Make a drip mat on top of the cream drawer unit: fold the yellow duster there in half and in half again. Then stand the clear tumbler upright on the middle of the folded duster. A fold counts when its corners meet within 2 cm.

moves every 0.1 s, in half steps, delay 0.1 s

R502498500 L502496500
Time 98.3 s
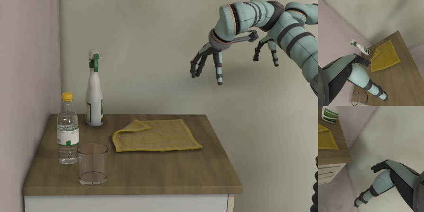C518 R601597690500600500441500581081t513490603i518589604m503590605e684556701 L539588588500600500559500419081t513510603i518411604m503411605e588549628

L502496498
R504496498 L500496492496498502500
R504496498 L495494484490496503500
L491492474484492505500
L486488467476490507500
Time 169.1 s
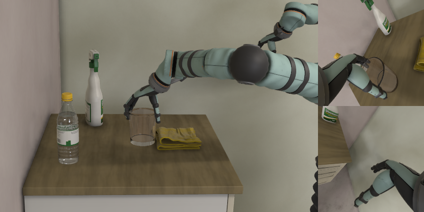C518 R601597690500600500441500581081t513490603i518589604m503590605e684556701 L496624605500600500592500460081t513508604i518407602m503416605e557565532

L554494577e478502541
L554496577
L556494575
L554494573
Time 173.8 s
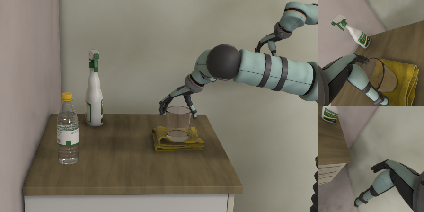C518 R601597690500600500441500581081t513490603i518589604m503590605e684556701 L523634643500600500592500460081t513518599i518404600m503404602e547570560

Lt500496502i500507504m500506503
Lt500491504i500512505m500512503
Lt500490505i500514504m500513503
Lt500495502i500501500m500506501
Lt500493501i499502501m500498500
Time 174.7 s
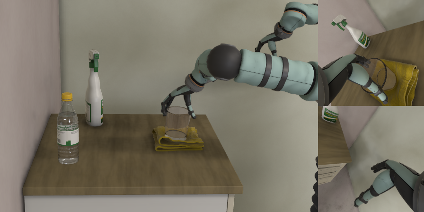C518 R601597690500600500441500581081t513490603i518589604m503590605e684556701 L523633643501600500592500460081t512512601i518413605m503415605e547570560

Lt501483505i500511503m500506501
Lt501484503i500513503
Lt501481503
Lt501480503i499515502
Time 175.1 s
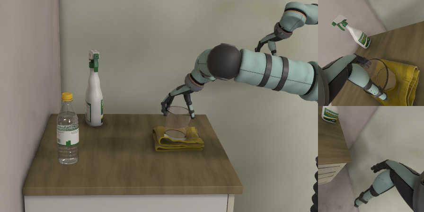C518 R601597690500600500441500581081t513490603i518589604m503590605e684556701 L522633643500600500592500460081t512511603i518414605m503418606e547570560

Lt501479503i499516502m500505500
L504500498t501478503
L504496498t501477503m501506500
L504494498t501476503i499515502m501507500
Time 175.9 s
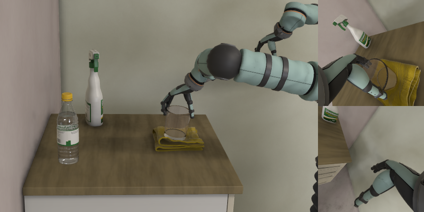C518 R601597690500600500441500581081t513490603i518589604m503590605e684556701 L522633642500600500592500461080t513509603i518415605m503418606e547570560

L497496488500494500500
L497496488500494500500
L497496490500494500500
L500498492
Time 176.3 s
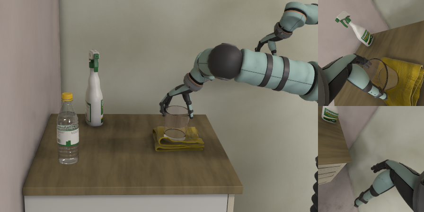C518 R601597690500600500441500581081t513490603i518589604m503590605e684556701 L521633640501600500594500465080t513509603i518416605m503419606e547569558

hold
hold
hold
L502492502498500500500
L500488502496500498500
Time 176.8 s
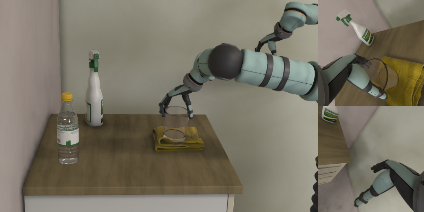C518 R601597690500600500441500581081t513490603i518589604m503590605e684556701 L521633639501600500594499466080t513509603i518416605m503419606e547569558

L496484504492500494500
L494480508489500491500
L495478510487500491500
L495476510489500491500
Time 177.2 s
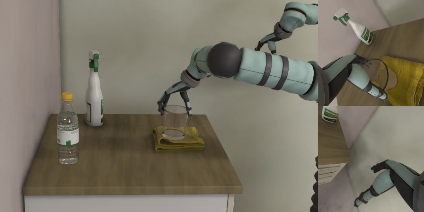C518 R601597690500600500441500581081t513490603i518589604m503590605e684556701 L519630640506600493594492466080t513509603i518416605m503419606e547568563

L498482506494500494500
hold
L504492500
hold
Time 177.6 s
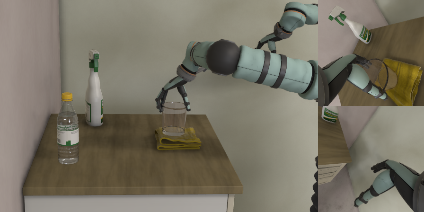C518 R601597690500600500441500581081t513490603i518589604m503590605e684556701 L518628641510599489593487467080t513509603i518416605m503419606e547568564

L504492502
L505482512
L505472524
L504474542
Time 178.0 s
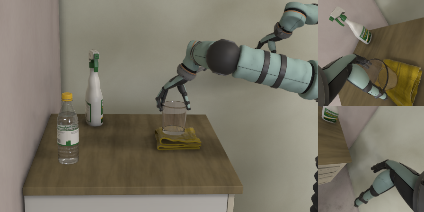C518 R601597690500600500441500581081t513490603i518589604m503590605e684556701 L519627643510599489593487467080t513509603i518416605m503419606e547568566

L505482560
L506490574502500498500
L506494580
L507494584
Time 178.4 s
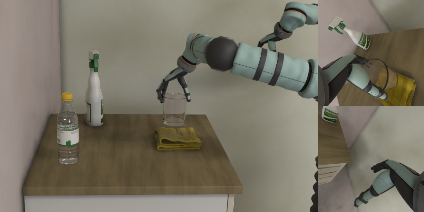C518 R601597690500600500441500581081t513490603i518589604m503590605e684556701 L519624655511599489593486467080t513509603i518416605m503419606e547568577

L507498584
L506516574
L507534556
L506544532
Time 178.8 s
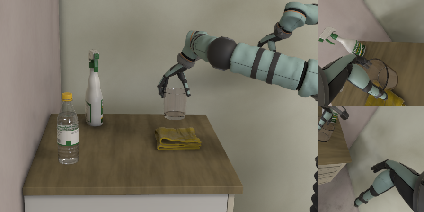C518 R601597690500600500441500581081t513490603i518589604m503590605e684556701 L520626673512599489593485467080t513509603i518416605m503419606e551572595

L503546510502500500500
L502536500
L504524498
L504510498
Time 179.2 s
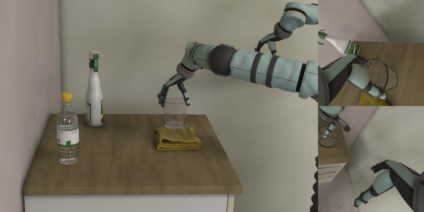C518 R601597690500600500441500581081t513490603i518589604m503590605e684556701 L520636678512599490593485467080t513509603i518416605m503419606e552578600

hold
hold
hold
Lt501481503i500512502m500505501
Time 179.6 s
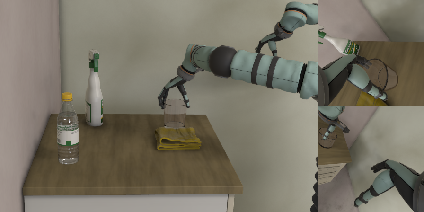C518 R601597690500600500441500581081t513490603i518589604m503590605e684556701 L520637677511599490593486467080t512510603i517416605m503419606e552579600

L502498500t500494502i500504501m500502500
L502496500t500501500i500499500m500499500
L504492500i500498500m500498500
L504484500t501499500i500498500m500498500e504490506
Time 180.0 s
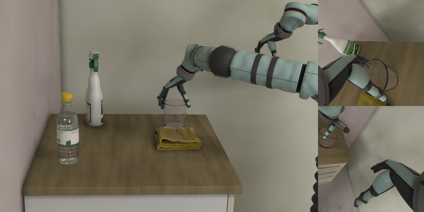C518 R601597690500600500441500581081t513490603i518589604m503590605e684556701 L520637678511599490593486467081t512513602i517413605m503418606e552578601

L504474498t501500500i500499500m500497500
L504464498t501503498i500497498m500493499
L504458498t500504498i500493496m501490498
L504460498t500502499i500494497m501492498
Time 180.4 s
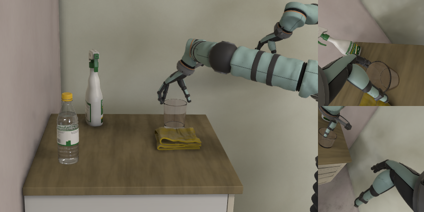C518 R601597690500600500441500581081t513490603i518589604m503590605e684556701 L520630678512599490593486467081t513515601i517412604m503411605e552575600

L502466500
L502478500
Lm500499499
Li501497498
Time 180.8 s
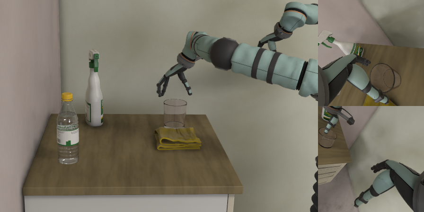C518 R601597690500600500441500581081t513490603i518589604m503590605e684556701 L520626678512599490593486467081t513515601i517410604m503407604e553573600

Lt500499500
L504496494t500496502i500504502m500503502
L499496476502494502500t500491503i500509501m500509502
L494496456502488504500t500488503i500512501m500512502
L491496438502484506500t500489502i500512500m500511501
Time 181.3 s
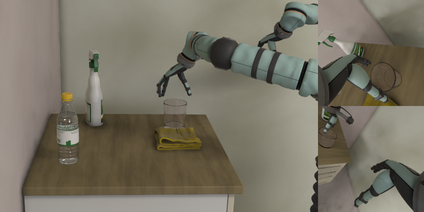C518 R601597690500600500441500581081t513490603i518589604m503590605e684556701 L520626674511599491594487470081t513509603i517417605m503412605e551572595

L488500429504480506500t500494501i500512500m500512500
L488506427504480504500t500493500i500511500m500512500
L488510427502480504500t500490500i500505500m500512500
L488516429502478506500t500490500i500504500m500505500
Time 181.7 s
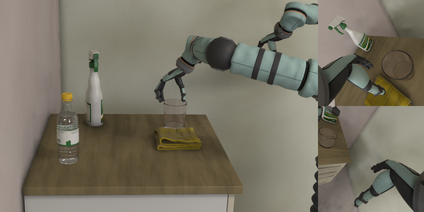C518 R601597690500600500441500581081t513490603i518589604m503590605e684556701 L516627659508600496598492483056t513498605i517432605m504427605e547570581

L488522431502476508500t500490500m500505500
L488528431502476508500t500498500i500504500m500502500
L490534434502478506500t501488499i500510499m500507499
L491542444500484504500t500498500i501500500m500502500
